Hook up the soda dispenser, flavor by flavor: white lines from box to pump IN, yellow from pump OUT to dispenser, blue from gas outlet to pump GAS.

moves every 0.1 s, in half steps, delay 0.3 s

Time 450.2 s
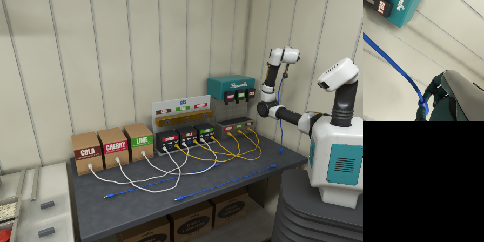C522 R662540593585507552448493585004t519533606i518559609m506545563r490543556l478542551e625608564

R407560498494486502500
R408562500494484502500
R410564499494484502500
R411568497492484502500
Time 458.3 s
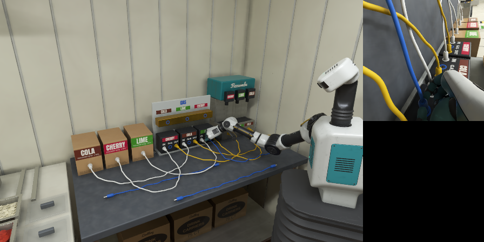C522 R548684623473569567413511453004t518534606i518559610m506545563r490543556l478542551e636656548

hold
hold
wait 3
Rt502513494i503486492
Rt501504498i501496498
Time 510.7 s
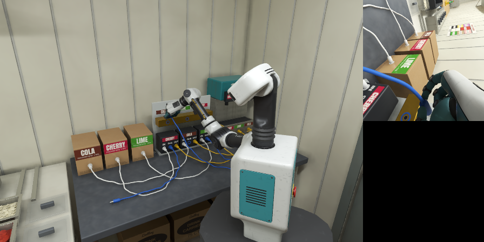C522 R482629587470576558411501454003t518534606i521559608m507545562r490543555l478542550e553632517

hold
hold
R501512497
R504532499
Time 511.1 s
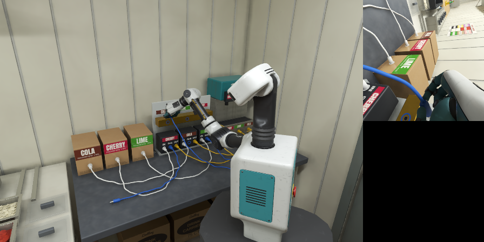C522 R482629587470576558411501454004t519533607i518559608m507545562r490543555l478542550e553632517

R507554502501500502500
R509562503
R507558502
R506540500
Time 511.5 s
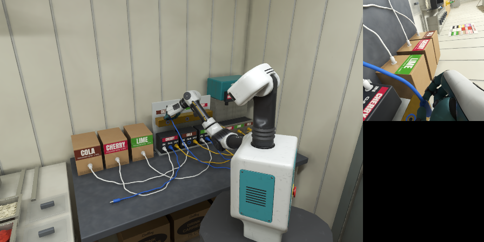C522 R482633587470576558411501454004t519533607i518559608m507545562r490543555l478542550e554634517

R503520497
hold
hold
hold
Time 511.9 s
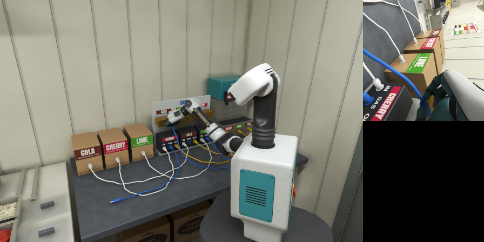C522 R483644588470576558411500454004t519533607i518559608m507545562r490543555l478542550e559639516

R499496498
R499496503498500501500
R497496505497498499500
R497494505
R497494505497500499500
R497494505497500499500
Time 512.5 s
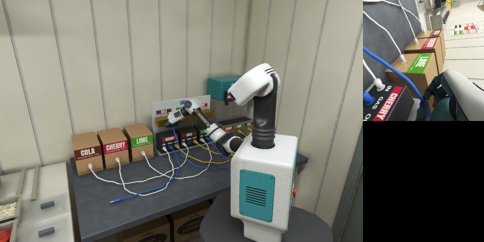C522 R483644588470576558411500454004t519533607i518559608m507545562r490543555l478542550e559640516

R497494505
R497496505497498499500
R497496505
R497496505
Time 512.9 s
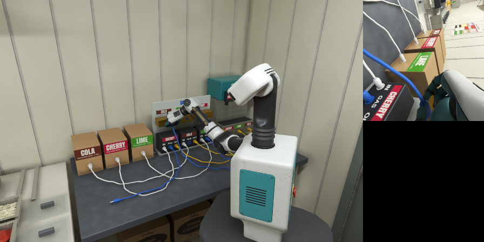C522 R483644590470577556412500453004t519533607i518559608m507545562r490543555l478542550e556637516

R497494505
R497494505
R497492505
R495490506
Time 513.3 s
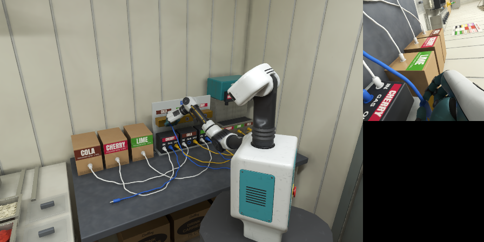C522 R482644592470578554412499452004t519533607i518559608m507545562r490543555l478542550e554634516

R498490507
R498492507t500509496i502491496l500500501
R499494509t499511495i502489495
R497496509t499512494i502488494
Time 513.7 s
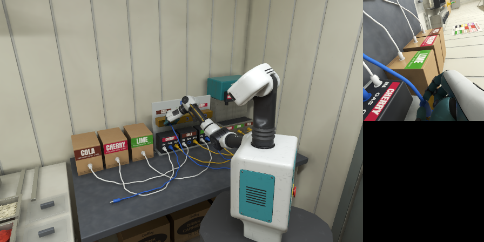C522 R481644594470578554412500452004t519533607i518559608m507545562r490543555l478542550e551632516

R496496508t500514493i502486492
R503496497t500516492i503485491
Ri502484491
hold
